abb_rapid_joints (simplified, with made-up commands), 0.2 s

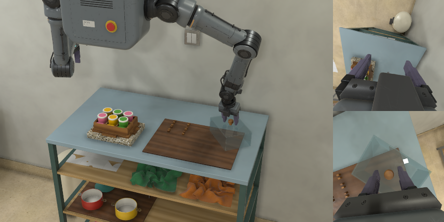R joints 26 66 -84 86 -12 -24 -79, 355 -460 114, 34 -6 -94, -18 -98 0, 50. L joints -2 3 22 105 14 -105 57, 386 417 277, 1 -1 -100, 100 3 1, 94. Torso joints 771. Base. Camera -1598 -791 1288, 82 28 -50, 32 -95 0
T_ROB_R: MoveAbsJ [25.5,65.8,-84.1,86.0,-11.6,-23.7,-78.6], v10, fine, tool0;
T_ROB_R: g_MoveTo 50.2;
T_ROB_L: MoveAbsJ [-1.5,2.6,21.7,105.0,13.9,-104.8,56.9], v10, fine, tool0;
T_ROB_L: g_MoveTo 94.0;
Set_torso [771.3];
Set_base [0.0,0.0,0.0];

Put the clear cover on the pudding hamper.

T_ROB_R: MoveAbsJ [25.4,65.4,-84.1,85.4,-11.5,-23.5,-78.7], v20, fine, tool0;
T_ROB_R: g_MoveTo 14.2;
Set_base [0.0,0.2,0.0];
